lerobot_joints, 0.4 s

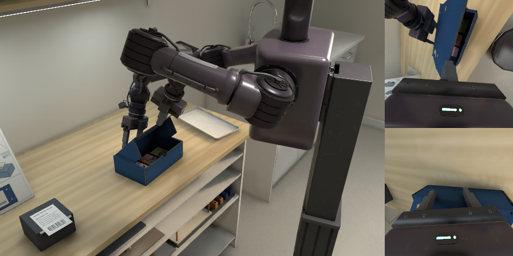R joints 71 14 -84 37 -65 5 122, 639 -93 68, 7 33 -94, -19 -92 -34, 70. L joints 110 12 -109 110 -68 -12 95, 471 -27 244, 42 -9 -90, -90 2 -43, 0. Torso joints 850. Base. Camera -35 983 850, 31 -81 -49, -93 -36 1
{"right_j1.pos": 71.4, "right_j2.pos": 13.8, "right_j3.pos": -84.0, "right_j4.pos": 37.4, "right_j5.pos": -65.2, "right_j6.pos": 4.7, "right_j7.pos": 122.4, "right_grip.pos": 63, "left_j1.pos": 109.9, "left_j2.pos": 11.9, "left_j3.pos": -108.7, "left_j4.pos": 109.7, "left_j5.pos": -67.7, "left_j6.pos": -12.2, "left_j7.pos": 94.6, "left_grip.pos": 0, "t1.pos": 850.5, "forward.pos": 0.0, "left.pos": 0.0, "turn_left.pos": 0.0}

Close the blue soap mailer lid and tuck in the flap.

{"right_j1.pos": 71.5, "right_j2.pos": 13.3, "right_j3.pos": -84.2, "right_j4.pos": 36.6, "right_j5.pos": -65.2, "right_j6.pos": 5.0, "right_j7.pos": 122.1, "right_grip.pos": 63, "left_j1.pos": 106.9, "left_j2.pos": 11.6, "left_j3.pos": -111.4, "left_j4.pos": 111.7, "left_j5.pos": -65.7, "left_j6.pos": -18.9, "left_j7.pos": 96.3, "left_grip.pos": 0, "t1.pos": 850.2, "forward.pos": 0.0, "left.pos": 0.0, "turn_left.pos": 0.0}
